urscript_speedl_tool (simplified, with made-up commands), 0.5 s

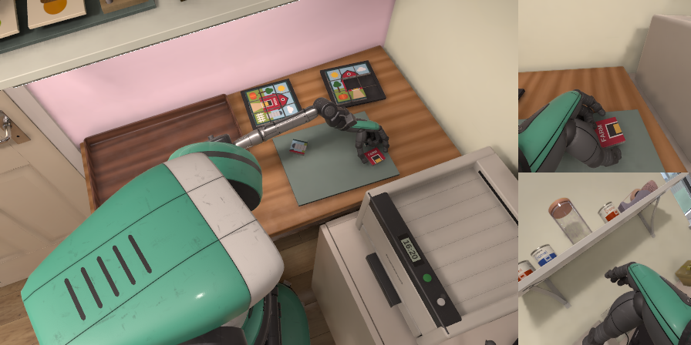R 364 718 48, 57 15 81, 81 -26 -52, 96, tips 15 -12 123, 21 106 124, 4 106 125, -13 107 122, -28 104 102. L 271 1071 660, 28 79 -55, -89 1 -45, 40, tips 15 -9 125, 15 -84 125, 7 -43 74, -10 -40 66, -21 -39 60. Base. Camera 1096, -6 87 49, 100 7 0

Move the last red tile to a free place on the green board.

right: speedl(in_tool([0.000, 0.000, 0.000, 0.00, 0.00, 0.00]), a=5)
right: rq_move(0)
right: set_thumb([0.000, 0.000, 0.000])
right: set_index([0.000, 0.000, 0.000])
right: set_middle([0.000, 0.000, 0.000])
right: set_ring([0.000, 0.000, 0.000])
right: set_little([0.000, 0.000, 0.000])
left: speedl(in_tool([-0.004, -0.001, 0.004, 0.00, 0.00, 0.00]), a=5)
left: rq_move(176)
left: set_thumb([-0.001, -0.008, 0.000])
left: set_index([0.000, 0.015, 0.000])
left: set_middle([0.000, 0.000, 0.000])
left: set_ring([0.000, 0.000, 0.000])
left: set_little([0.000, 0.000, 0.000])
set_base([0.000, 0.000, 0.000])
